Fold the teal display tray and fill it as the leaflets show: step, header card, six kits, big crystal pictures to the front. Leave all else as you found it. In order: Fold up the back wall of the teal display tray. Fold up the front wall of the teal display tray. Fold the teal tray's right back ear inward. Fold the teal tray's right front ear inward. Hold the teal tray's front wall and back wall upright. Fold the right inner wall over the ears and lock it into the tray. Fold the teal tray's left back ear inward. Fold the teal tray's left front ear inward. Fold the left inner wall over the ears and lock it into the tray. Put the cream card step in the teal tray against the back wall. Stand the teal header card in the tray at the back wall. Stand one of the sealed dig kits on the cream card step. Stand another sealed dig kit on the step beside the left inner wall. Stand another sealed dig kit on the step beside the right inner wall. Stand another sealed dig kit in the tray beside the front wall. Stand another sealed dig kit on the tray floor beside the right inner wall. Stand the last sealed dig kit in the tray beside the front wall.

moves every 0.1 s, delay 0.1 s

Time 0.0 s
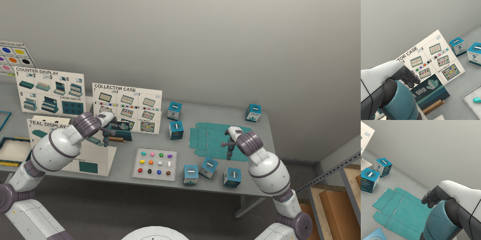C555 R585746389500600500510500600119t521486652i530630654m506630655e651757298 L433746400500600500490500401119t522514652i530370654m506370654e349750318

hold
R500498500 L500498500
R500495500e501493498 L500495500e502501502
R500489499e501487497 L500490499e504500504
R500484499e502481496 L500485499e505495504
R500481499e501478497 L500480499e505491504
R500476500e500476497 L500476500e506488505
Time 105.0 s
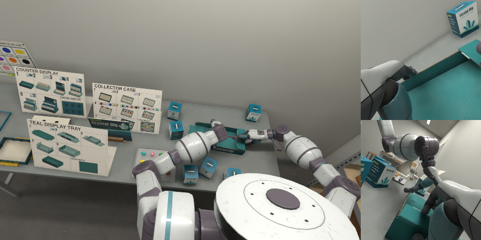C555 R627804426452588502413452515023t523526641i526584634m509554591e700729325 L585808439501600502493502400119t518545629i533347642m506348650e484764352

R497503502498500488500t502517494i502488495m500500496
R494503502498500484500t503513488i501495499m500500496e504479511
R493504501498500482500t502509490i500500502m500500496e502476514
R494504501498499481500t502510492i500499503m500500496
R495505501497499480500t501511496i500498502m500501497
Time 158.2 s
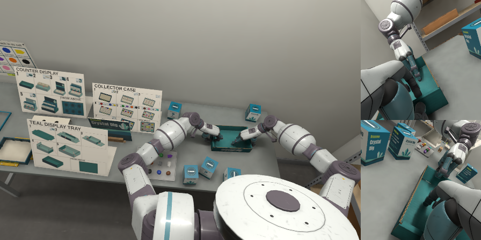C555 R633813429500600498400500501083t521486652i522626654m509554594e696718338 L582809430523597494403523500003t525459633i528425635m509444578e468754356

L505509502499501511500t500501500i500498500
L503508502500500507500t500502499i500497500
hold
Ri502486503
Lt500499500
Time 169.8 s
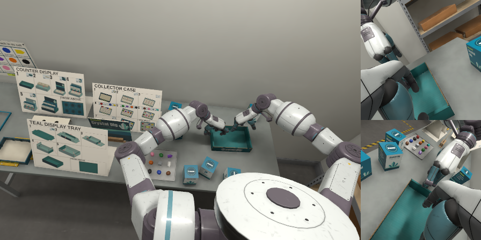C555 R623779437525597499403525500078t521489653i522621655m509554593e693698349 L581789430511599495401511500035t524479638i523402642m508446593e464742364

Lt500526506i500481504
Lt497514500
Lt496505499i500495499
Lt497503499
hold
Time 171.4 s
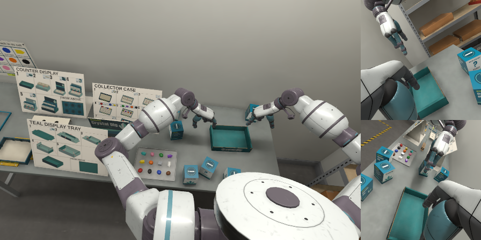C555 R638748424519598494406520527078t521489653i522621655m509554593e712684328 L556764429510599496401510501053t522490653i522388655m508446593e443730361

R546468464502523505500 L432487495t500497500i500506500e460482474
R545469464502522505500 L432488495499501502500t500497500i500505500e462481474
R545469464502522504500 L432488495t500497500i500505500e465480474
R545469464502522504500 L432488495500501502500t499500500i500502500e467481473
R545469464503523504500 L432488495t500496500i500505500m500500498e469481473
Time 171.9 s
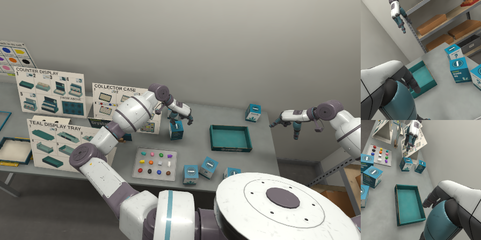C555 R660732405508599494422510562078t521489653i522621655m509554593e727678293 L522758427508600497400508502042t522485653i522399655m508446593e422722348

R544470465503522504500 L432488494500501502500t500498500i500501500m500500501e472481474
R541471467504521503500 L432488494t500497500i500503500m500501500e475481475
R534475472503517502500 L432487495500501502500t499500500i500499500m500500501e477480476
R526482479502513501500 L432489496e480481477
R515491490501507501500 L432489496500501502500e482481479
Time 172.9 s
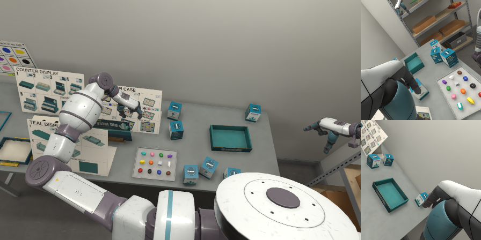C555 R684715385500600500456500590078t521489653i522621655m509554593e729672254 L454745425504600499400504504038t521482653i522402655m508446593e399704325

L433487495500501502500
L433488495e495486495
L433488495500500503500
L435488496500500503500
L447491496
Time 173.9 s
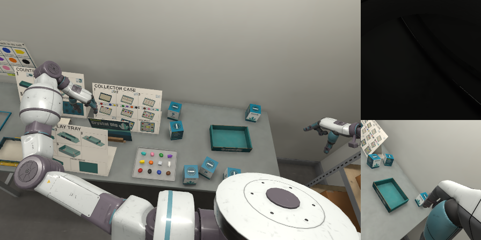C555 R684714384500600500456500590078t521489653i522621655m509554593e729672254 L403734423501600500400501506038t522482653i522402655m508446593e396695323

hold
R500500500
hold
R500499501 L500499501
R500497502 L499498502
L499498502
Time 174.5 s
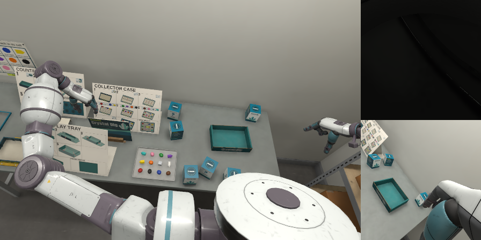C555 R684714384500600500456500590078t521489653i522621655m509554593e729672254 L403734423500600500400500506038t522482653i522402655m508446593e396695323

hold
hold
L500499500
hold
hold
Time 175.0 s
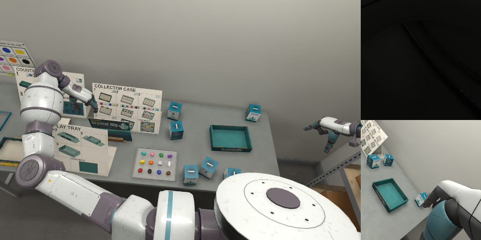C555 R684714385500600500456500590078t521489653i522621655m509554593e729672255 L403734423500600500400500506038t522482653i522402655m508446593e397695324

R500500500 B501503500
B502506500
B503511500
B504515500
B505519500
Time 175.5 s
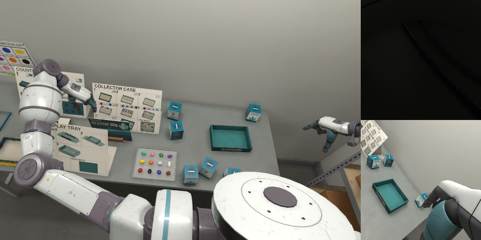C555 R682714386500600500456500590078t521489653i522621655m509554593e727672255 L400733424500600500400500506038t522482653i522402655m508446593e395695325

B505522500
B506525499
B507528499
B509531499
B509534500
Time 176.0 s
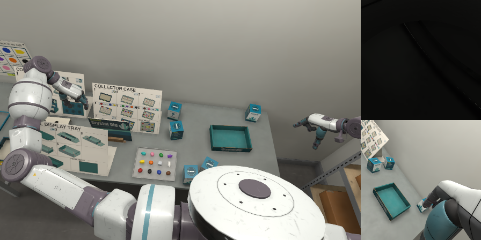C555 R670714389500600500456500590078t521489653i522621655m509554593e715672259 L389733429500600500400500507038t522482653i522402655m508446593e384695328

B510536500
B510538500
B510539499
B510541499
B511541499
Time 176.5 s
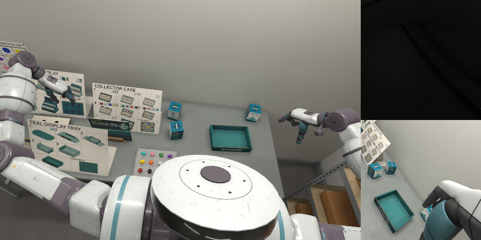C555 R651714396500600500456500590078t521489653i522621655m509554593e698672265 L370734435500600500400500507038t522482653i522402655m508446593e366695335

B511542500
B511542500
B511542500
B511541499
B511540499
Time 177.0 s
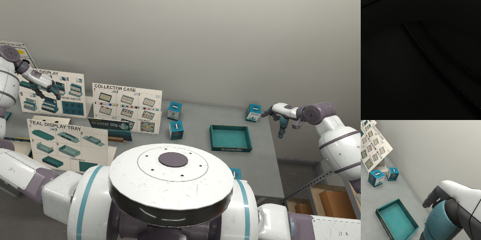C555 R631714403500600500456500590078t521489653i522621655m509554593e677672271 L349734442500600500400500507038t522482653i522402655m508446593e345695342

B510538499
B509536500
B509534500
B508532500
B508529499
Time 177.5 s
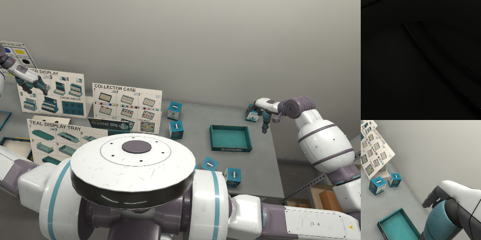C555 R613714408500600500457500590078t521489653i522621655m509554593e658672277 L332734449500600500400500507038t522482653i522402655m508446593e327695349

B507525500
R501500500 B506522500
B505519500
B504515499
B503511500
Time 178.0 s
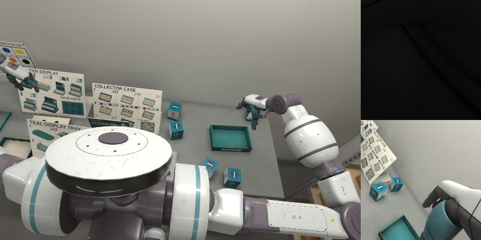C555 R601714412500600500457500590078t521489653i522621655m509554593e646672282 L320734453500600500400500507038t522482653i522402655m508446593e315695353

B502507500
hold
hold
hold
hold
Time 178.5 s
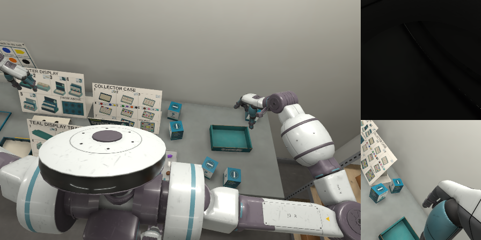C555 R599714413500600500457500590078t521489653i522621655m509554593e643672283 L318734454500600500400500507038t522482653i522402655m508446593e312695354

hold
L499501500
hold
hold
hold
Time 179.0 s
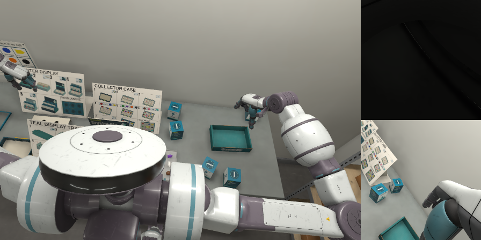C555 R599714413500600500457500590078t521489653i522621655m509554593e643672283 L318734454500600500400500507038t522482653i522402655m508446593e312695354

L500523500
L498548499
L497565499
L496562500500499500500
L498560500e504516499
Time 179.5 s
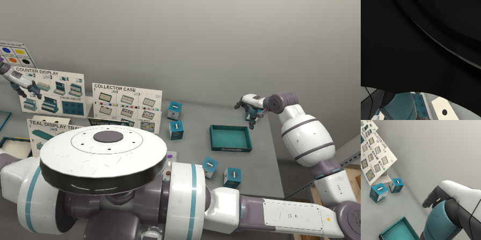C555 R599714413500600500457500590078t521489653i522621655m509554593e643672282 L318752454500600500400500507038t522482653i522402655m508446593e312700353

L499560499
L499558499
L498556499
L498546500501499501500
L498535500
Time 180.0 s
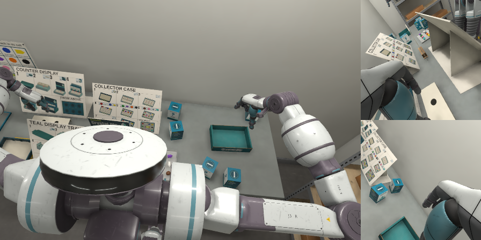C555 R599714413500600500457500590078t521489653i522621655m509554593e643672282 L317781453501600499400501506038t522482653i522402655m508446593e316710355

L499519500
L500507499
hold
hold
hold
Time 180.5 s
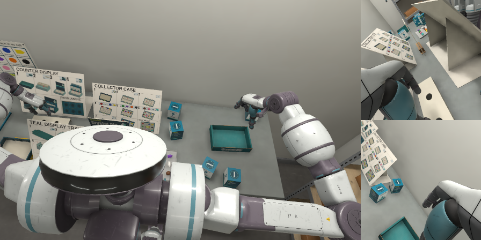C555 R599714413500600500457500590078t521489653i522621655m509554593e643672282 L316788453500600500400500506038t522482653i522402655m508446593e317714355

L505518499
L510535498e505511502
L511542497
L507532499
L503524499500500500500
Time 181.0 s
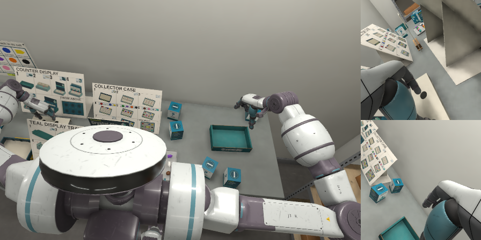C555 R599714413500600500457500590078t521489653i522621655m509554593e643672283 L319800453500600500400500506038t522482653i522402655m508446593e319717356

L501518499
L500511500
L500508500
L500505500
hold
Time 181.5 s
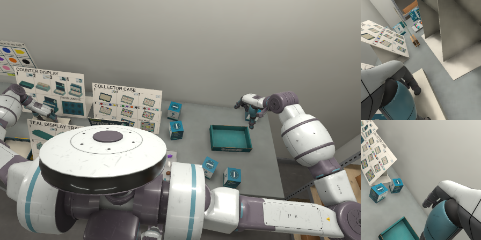C555 R599714413500600500457500590078t521489653i522621655m509554593e643672282 L320808452500600500400500506038t522482653i522402655m508446593e322721357

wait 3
Lt500498500i500502500
Lt500495500i500505500
Lt500492500i500508500
Lt500490500i500506500
Lt500498500i500502500m500500499
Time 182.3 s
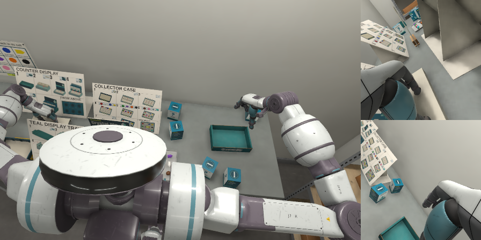C555 R599714413500600500457500590078t521489653i522621655m509554593e643672283 L320808452500600500400500506032t522478653i522405655m508446593e322721358

Lt500498499i500504499m500500496
hold
Lt500495499i500506499m500500496
Lm500500496
hold
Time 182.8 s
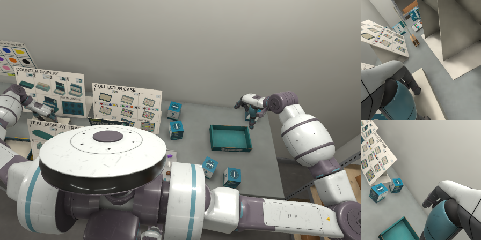C555 R599714413500600500457500590078t521489653i522621655m509554593e643672283 L320808452500600500400500506032t521479653i521406654m508445588e322721358

Lm500500496
hold
L500497500
L500491500
L500481500
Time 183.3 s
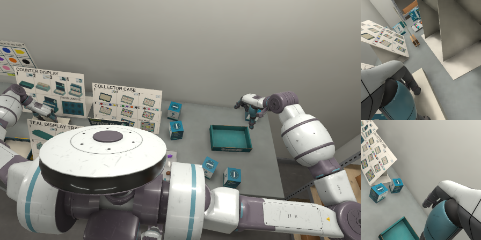C555 R599714413500600500457500590078t521489653i522621655m509554593e643672283 L320807452500600500400500506032t521479653i521406654m508445583e322721358

L500471500
L500457499
L500442500e484474489
L500431500e484469489
L501427500e486471491
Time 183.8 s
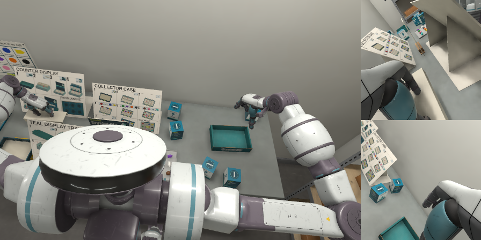C555 R599714413500600500457500590078t521489653i522621655m509554593e643672283 L320787452499600500400499506032t521479653i521406654m508445583e316714353

L505428500e489474492
L510431499e491477494
L519432501e493479495
L529436501
L543448501
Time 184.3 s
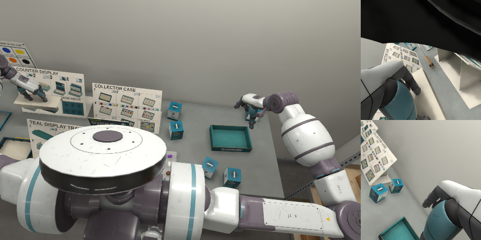C555 R599713413500600500457500590078t521489653i522621655m509554593e643672282 L325752452499600500400499506032t521479653i521406654m508445583e310700349

L555459501
L565475501
L570487502500499499500e503503505
L571495502e505505509
L572496502e507508512
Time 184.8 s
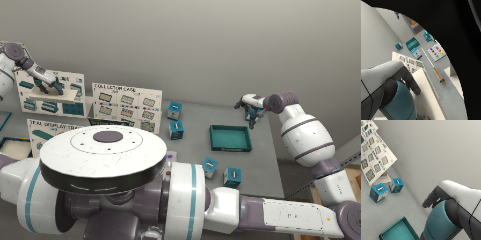C555 R599714413500600500457500590078t521489653i522621655m509554593e643672283 L355736451499600500400499505032t521479653i521406654m508445583e310698350

L573499502e509512517
L573498502
L572497502500499499500
L572496502
L573496502
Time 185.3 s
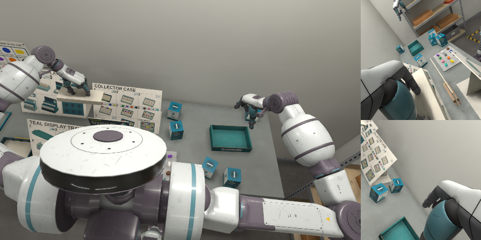C555 R599713413500600500457500590078t521489653i522621655m509554593e643672283 L391734450499600500400499504032t521479653i521406654m508445583e315703359

L573497502e522513531
L572497501500499499500
L572496502
L572497501
L572496502
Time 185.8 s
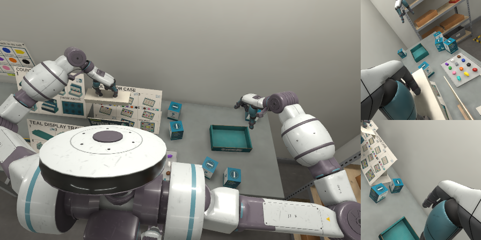C555 R599714413500600500457501590078t521489653i522621655m509554593e643672283 L428733449499600499400499503032t521479653i521406654m508445583e329710375

L572496502e536509536
L572496501501499499500e539507536
L572496501e542506536
L572497501e545506535
L572497501
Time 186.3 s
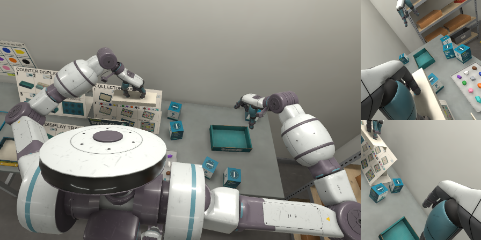C555 R599714413500600500457501590078t521489653i522621655m509554593e643672283 L464731449499600500400499502032t521479653i521406654m508445583e349715393

L571496501500499499500
L571496502
L572497501
L572496501
L572496501e557493524
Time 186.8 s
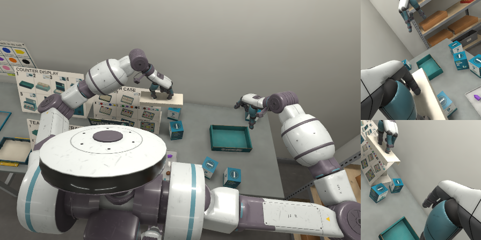C555 R599714413500600500457501590078t521489653i522621655m509554593e643672283 L500729447499600499400499501032t521479653i521406654m508445583e376716408

L570496502
L568497502501499499500
L560498502
L548498501
L531498501
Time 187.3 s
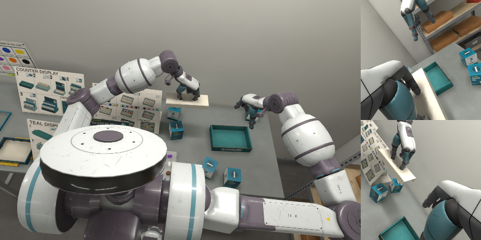C555 R600714413500600500457501590078t521489653i522621655m509554593e643672283 L533727447499600499400499500032t521479653i521406654m508445583e406712417

L514499501
hold
hold
hold
hold
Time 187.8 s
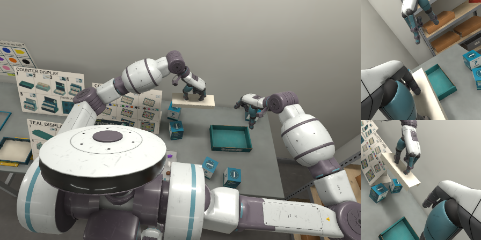C555 R599714413500600500457500590078t521489653i522621655m509554593e643672283 L539727447500600500400500500032t521479653i521406654m508445583e413711418

B500498500
B500494500
B500489500
B500484500
B500480500
